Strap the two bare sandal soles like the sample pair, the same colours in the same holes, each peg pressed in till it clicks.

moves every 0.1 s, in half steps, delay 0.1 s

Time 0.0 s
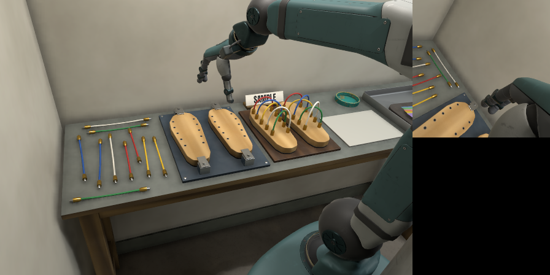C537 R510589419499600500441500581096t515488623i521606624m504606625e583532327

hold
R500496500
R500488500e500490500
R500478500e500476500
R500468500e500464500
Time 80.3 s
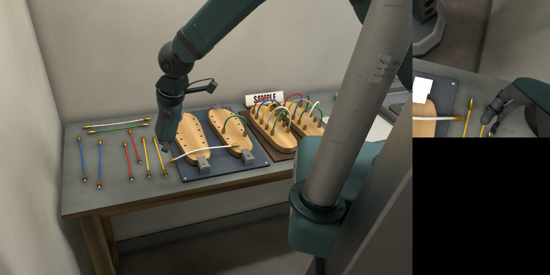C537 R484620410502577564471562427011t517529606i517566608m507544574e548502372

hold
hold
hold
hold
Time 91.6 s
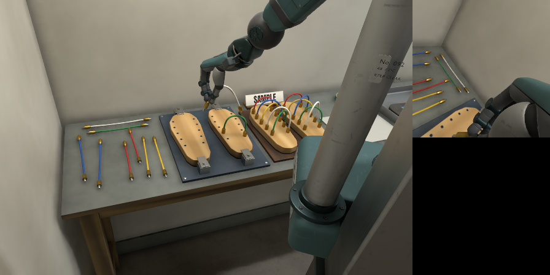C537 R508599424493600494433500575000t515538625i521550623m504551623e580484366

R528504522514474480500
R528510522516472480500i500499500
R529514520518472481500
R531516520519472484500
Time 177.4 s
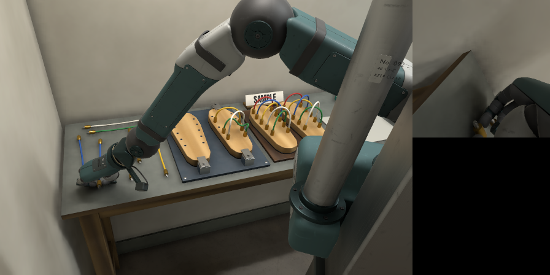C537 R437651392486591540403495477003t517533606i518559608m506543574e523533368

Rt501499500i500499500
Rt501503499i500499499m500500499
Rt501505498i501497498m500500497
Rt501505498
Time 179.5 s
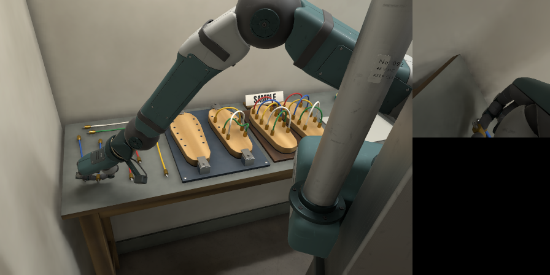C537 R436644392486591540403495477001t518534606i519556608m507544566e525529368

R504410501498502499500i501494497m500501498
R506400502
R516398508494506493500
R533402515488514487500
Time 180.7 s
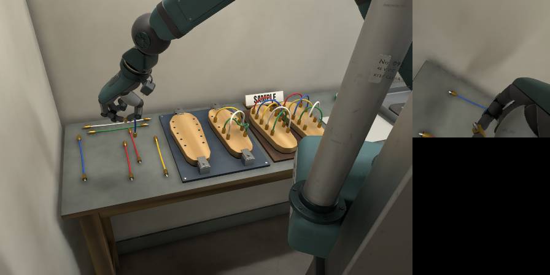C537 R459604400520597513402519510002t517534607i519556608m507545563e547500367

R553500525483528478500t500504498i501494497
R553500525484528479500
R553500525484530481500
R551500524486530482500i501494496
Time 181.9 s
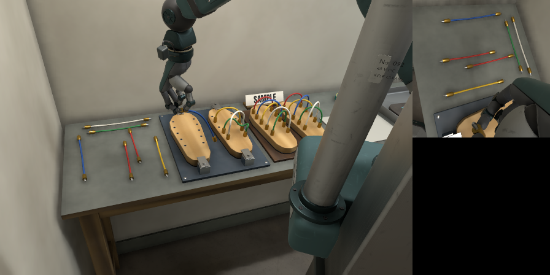C537 R494604412548578460441563550002t517534607i520556608m507545562e553500378

R554510521490530481500t501510495i501489493
R545526517490528481500t501511495
R518550505491518484500
R480572490495504492500t501507497i500492495
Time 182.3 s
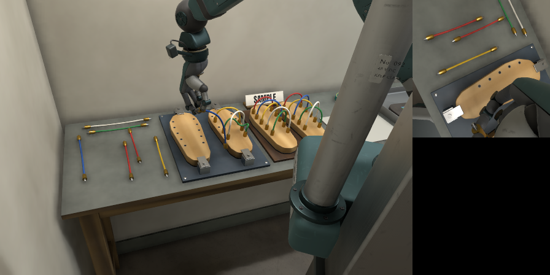C537 R505607415547568444461573556001t517534606i521556608m507545562e554502384

R453586478499492497500t501504498i499494496
R444590474500488500500
R449588476500490500500t501506497i500493495
R456586481501492503500t501507497i501492495
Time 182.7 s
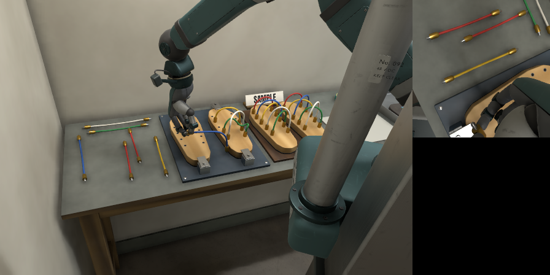C537 R496624411552565445461575553001t517534606i519556608m507545562e544513387

R463578484501492503500t501508496i501491494
R473566487501494503500t501510496i502490494
R480554490500496500500t501511495i502489493
R485544494500496500500t501510495i502490494
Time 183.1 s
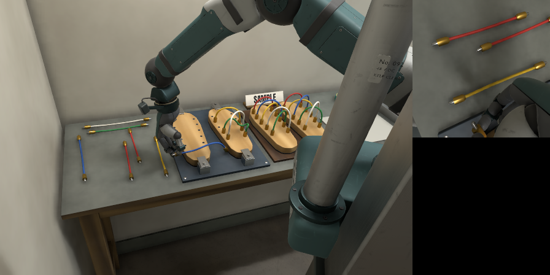C537 R489639408554566448458575551001t518534607i519556608m507545562e535526388

R489530496t500506497i500493496
R494512498501500503500t501504498i498495497
R500502500
hold
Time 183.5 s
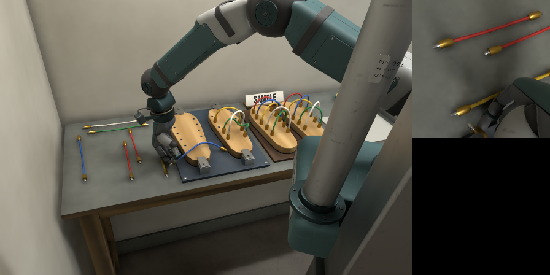C537 R487645408555566449457575551001t518534606i519555608m507545562e532532388

Rt500504498
Rt500503499i500496498
Rt500501499i500499499
Rt500499500i500501500
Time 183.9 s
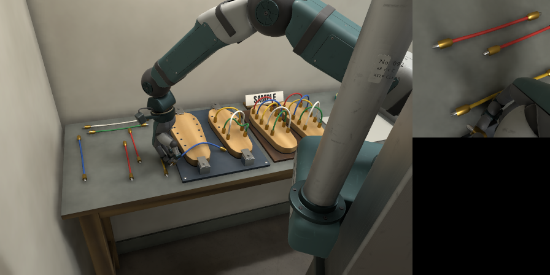C537 R487645408555566449457575551001t518534607i519555608m507545562e532531388

Rt500496500i500503500
Rt500494500i500507500m500500501
Rt500493501i499510499m500499505
Rt500497500i499507499m500499506
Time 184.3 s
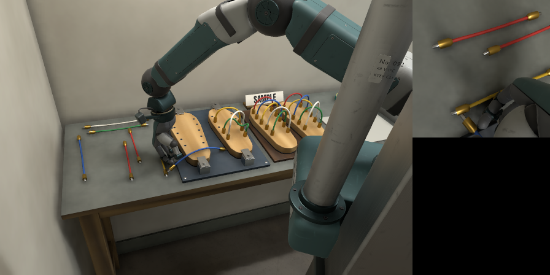C537 R487645408555566449457575551008t518529606i519560608m507545563e532531388

Rm500500506
R500496500m500500506
R497486503m500500506
R493472506
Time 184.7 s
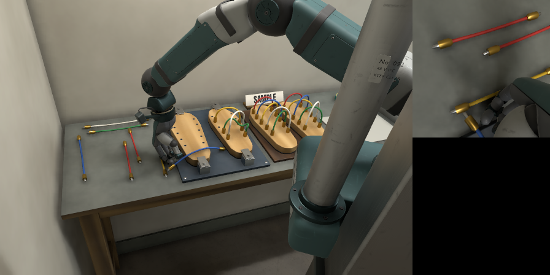C537 R487644408555566449457575551013t518527607i518566607m507544571e532531388

R493456506
R497442503
R503426497
R509424493
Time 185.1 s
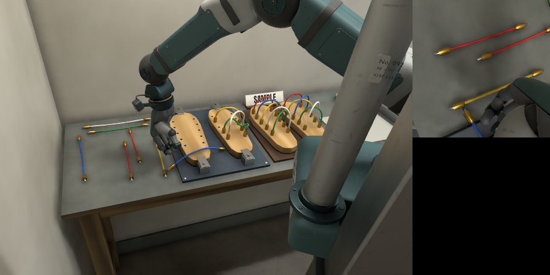C537 R486634409554566449457575551012t518528607i518566607m507544574e534527387

R508450495
R503482497
R500498500
hold
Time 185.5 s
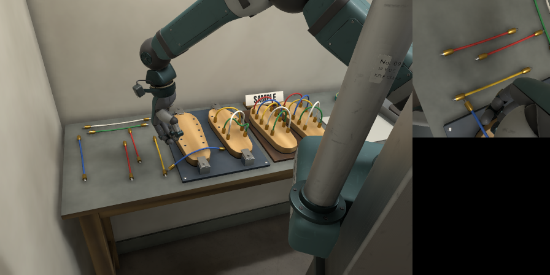C537 R487626408554566449457575551012t518528607i518566607m507544574e537520385

Ri500500501
Rt500498505i499505508m499500506
Rt500486514i499518516m499502523
Rt499472518i501532516m498525544
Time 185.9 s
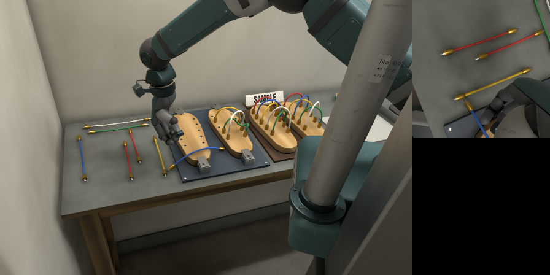C537 R487626408555566449457575551015t518526609i517569613m506543577e537520385

Rt500467512i503530509m498557544
Rt499473503i505518501m499559527
Rt498486498i503509498m500534507
Rm500516499
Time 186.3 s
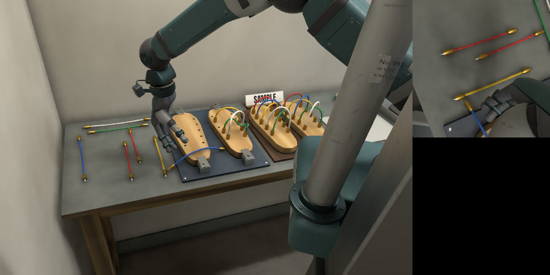C537 R487626408555566449457575551094t517491624i520602625m504597626e537520385

Rt498498499
hold
R498500499501498503500t499509501i500491501m500495500
R497504497505494510500m500495500
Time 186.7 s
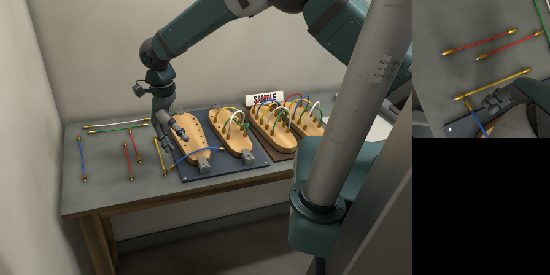C537 R487626408555566449457575551096t515488623i521605624m504606625e537520385

R494506493509492516500t500509501i500492501m500495500
R494506493510492519500t500506500i500494500m500495500
R493506495510492519500t500506500i500494500m500495500
R495508496510492519500t500506500m500495500
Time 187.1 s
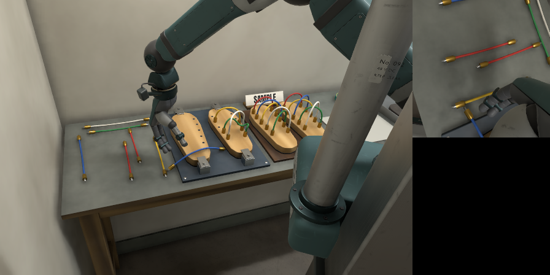C537 R485627407549575456446566552082t515500624i521594625m504599625e539516383

R496506494510492519500t500506500i500494500m500495500
R494506493510492519500t500506500i500494500m500495500
R493506495510492519500t500505500i500494500m500495500
R493508495510492519500t500505500i500494500m500495500
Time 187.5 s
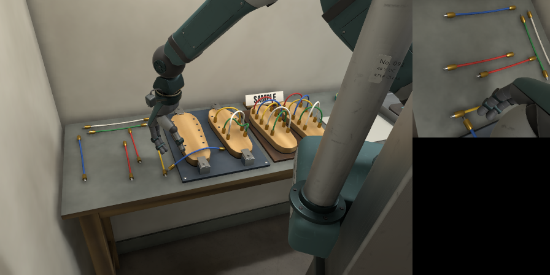C537 R484629406541584464435555553068t515507624i521587625m504593625e541512381

R494508493510492519500t500505500i500495500m500495500
R494508493510492519500t500504500i501495500m500495500
R494506493512492520500t500504500i501495500m500495500
R496506494511492517500t500504500i500495500m500495500
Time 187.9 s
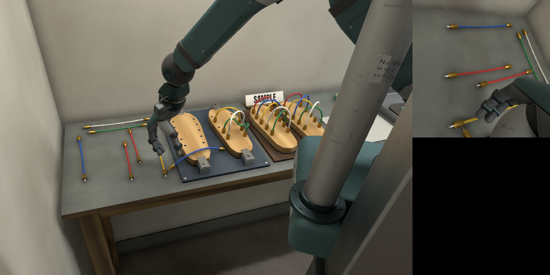C537 R482631405531591473426541553057t515512624i521580625m504587625e543509379

R496508494511492517500t500504500i500495500m500495500
R493508495513492518500t500504500i500495500m500495500
R494508493513492518500t500504500i500495500m500495500
R494508493513492518500t500504500i500495500m500495500
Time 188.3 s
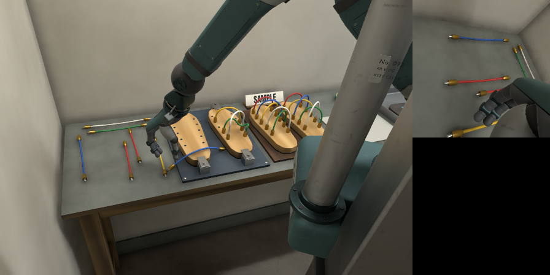C537 R480633405521596482418527551046t515516624i521574625m504581625e545507377

R496510494513492518500t500504500i500496500m500495500
R496510494513492518500t500504500i500496500m500495500
R494508493513492518500t500504500i500496500m500495500
R494508493513494518500t500504500i500496500m500495500
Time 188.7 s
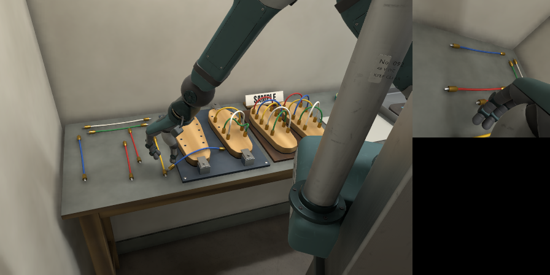C537 R479635404509599492413512548036t515521624i521569625m504574625e545506376

R494510493513494518500t500504500i500496500m500495500
R496510494513492518500t500504500i500496500m500495500
R496508494509494514500t500504500i500495500m500495500
Rt500504500i500495500m500495500
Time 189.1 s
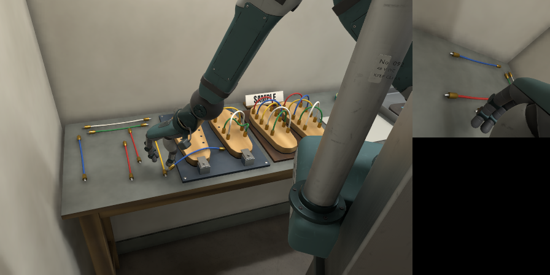C537 R477637403497600501410497544026t515525624i521564625m504568625e543507376

Rt500504500i500495500m500495500
R500500500500500500500t500504500i500495500m500495500
Rt500504500i500495500m500495500
Rt500504500i500495500m500495500
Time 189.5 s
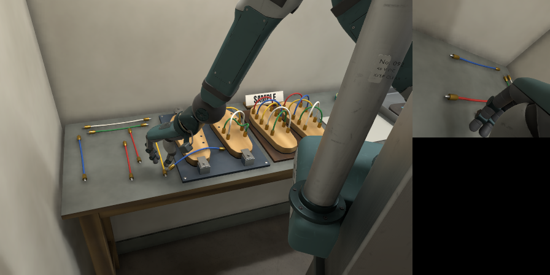C537 R477637403495600502410495543016t515530624i521558625m504562625e543508376

Rt500505500i500495500m500495500
Rt500505500i500495500m500495500
Rt500505500i500496500m500495500
Rt500505500m500495500
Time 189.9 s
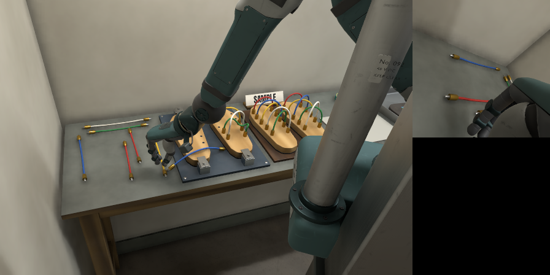C537 R477637403495600502410495543004t516535624i521552626m504556625e543508376

Rt499505500m500495500
Rt499505500
R502502501t500503500m500499500
R502516501t501505498i499496498m500498499
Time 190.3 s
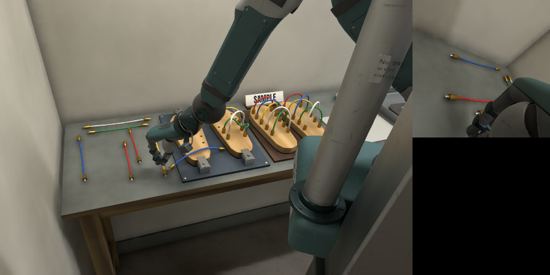C537 R477637403495600502410495543000t515540625i521551626m504551625e543508376

R500532500t501508497i499494498m500497499
R500540500t501511496i499492497m500496498
R502538501t500503499i500497499m500499500
R510528506500502500500t501503499
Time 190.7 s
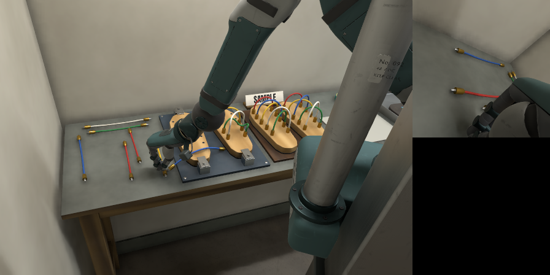C537 R477643403495600502410495543000t515542624i521551626m504549625e540511377

R521516512500504500500t501503499
R530508516500506500500t500505498i500494498m500498499
R528500517500506500500t500507497i499491496m500497498
R516488508t500506497
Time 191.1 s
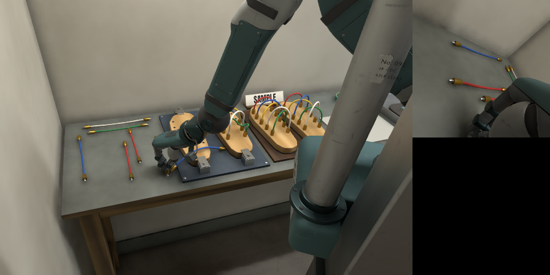C537 R481645405495600503411494546000t516544623i522553626m504549625e540512379

R502472501500500500500i499493497
R497460497t500500499i500498499m500501500
R498458499
R499458502i500498500
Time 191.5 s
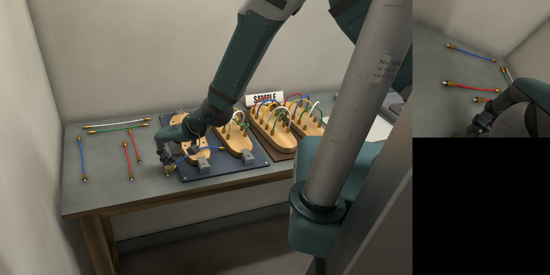C537 R481639406495600503412494546000t515542623i522551625m504549624e543509378

R500460500t500501500
R501460498
R500464500
R500476500
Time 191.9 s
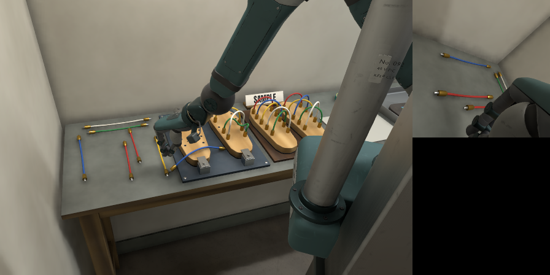C537 R481631406495600503412494546000t515541623i522551626m504549624e548503375

Ri499498499
hold
hold
R522522481497498492500t500503499
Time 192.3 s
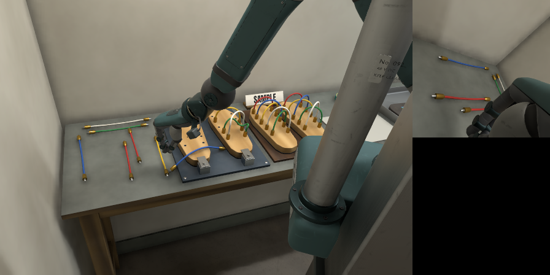C537 R481629406495600502411494546000t515541623i521551626m504550624e550501374

R542538463494496487500
R534530468495496490500
R514512486t501502500
hold
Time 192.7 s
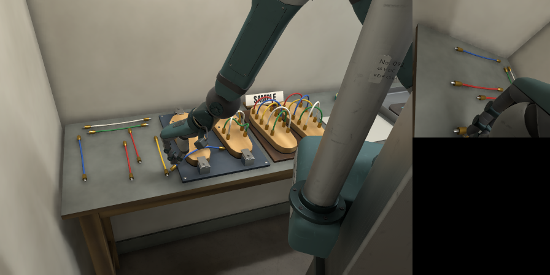C537 R487634400501600500410501544000t514541623i521551626m504550624e549502374

R500500500
R500502500
R500516500
R500532500
R500540500
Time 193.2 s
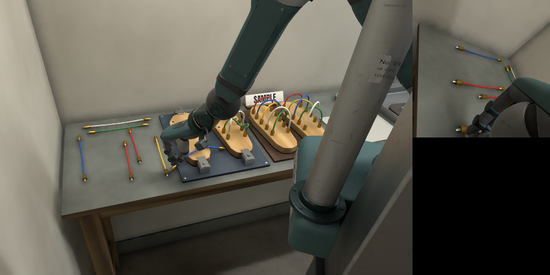C537 R487635400501600500410501544000t515541624i521551626m504550624e548503374

R497538501
R494528510500502500500
R490518522500504500500
R486508531500506500500
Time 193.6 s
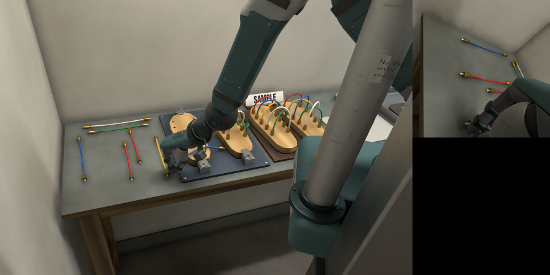C537 R487643401501600499411502545000t515541624i521551626m504550624e543508377

R485498533
R490480520
R499466504
R504458495
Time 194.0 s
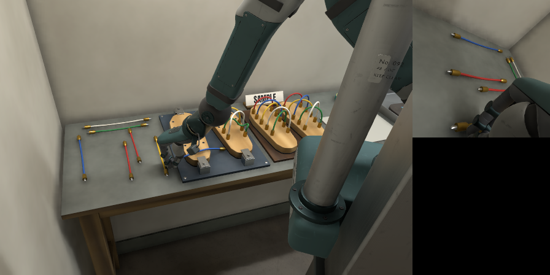C537 R484643406502600499412502547000t515541624i521551626m504550624e543509379

R504458495
R503460499
R500458500i500497499
R500458500
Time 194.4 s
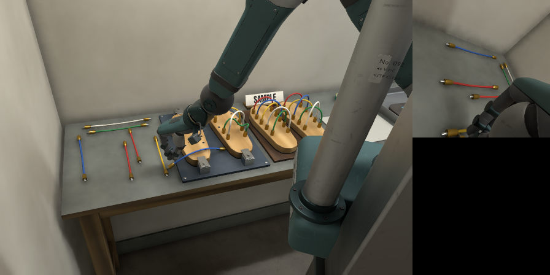C537 R484634406501600499412501547000t515541624i521551626m504550624e548503376

R501462498
R500476500
R500490500
hold
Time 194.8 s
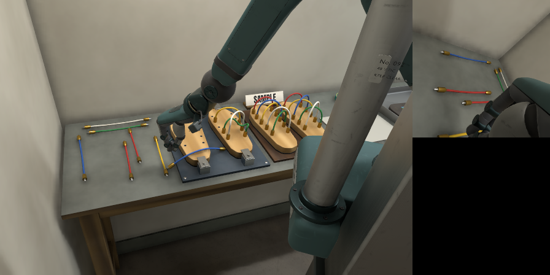C537 R484627406501600499412501547000t515541624i522551626m504550624e552499374

hold
R505504504495512507500t500501499i499499499m500501500
R512508509491522514500t500495500i500505500m500507501
R515510512489528517500t500489501i500513501m500513501
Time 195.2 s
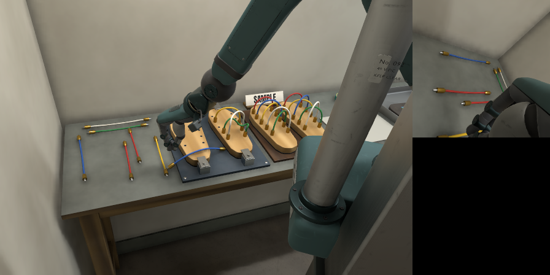C537 R485627406500600498413501549000t515541624i522551626m504550624e552499374

R515510512489528517500t501488501i500513500m500514501
R513510511489526517500
R513510511489526517500
R515510512489526517500t500498500
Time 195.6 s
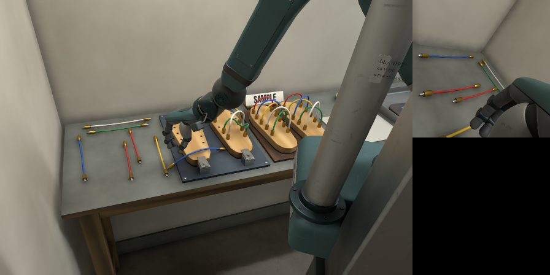C537 R487629408487599492425495566019t515530624i521563625m504564626e552500376

R517510513488526519500i500501500
R515512512488526519500
R513512511488526519500
R515512510487526518500
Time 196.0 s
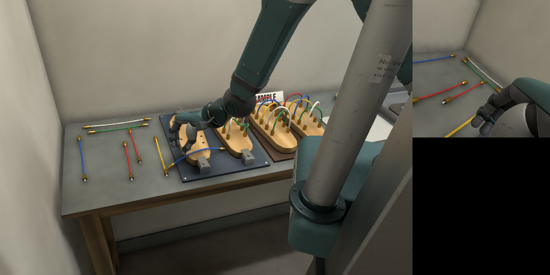C537 R489631410471595487439492579022t515528624i521565625m504565626e551502379

R515510510488524519500
R510506508493514512500
hold
hold
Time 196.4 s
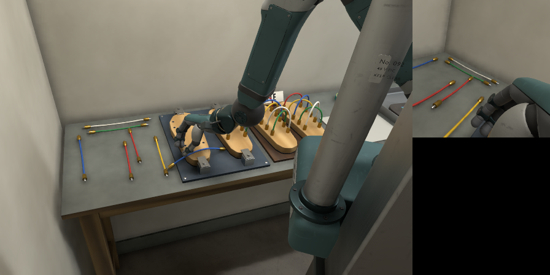C537 R491633412458590486453492588022t515528624i521565625m504565626e550505382

R500500500500500500500
R498502499
R491518495500498500500
R482534491500496500500
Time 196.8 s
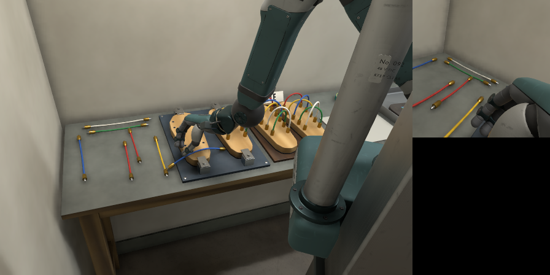C537 R491633412458589486453492588022t515528624i521565625m504565626e549505382

R482542491500496500500
R491538496
R498532499
R501524503
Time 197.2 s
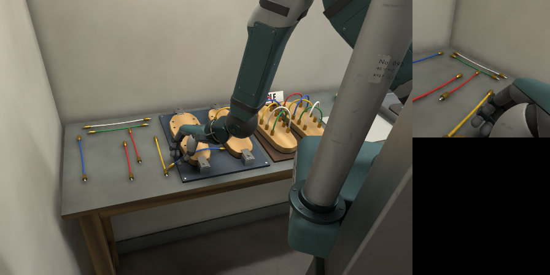C537 R488641410458590485451492587022t515528624i521565625m504565626e544511384

R501514503
hold
hold
hold
Rt499503500i501497500m500496499
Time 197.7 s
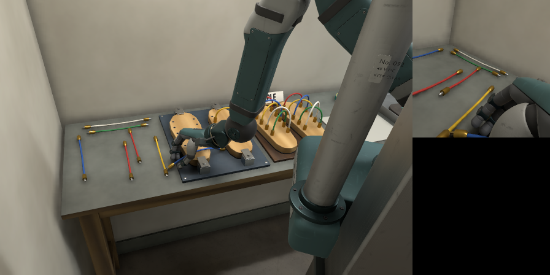C537 R488644411458590485451492587022t515528624i521565625m504565626e542514386

Rt499503500
hold
Rt500503500i500497500m500496499
Rt501504500
Ri499497500m500496499
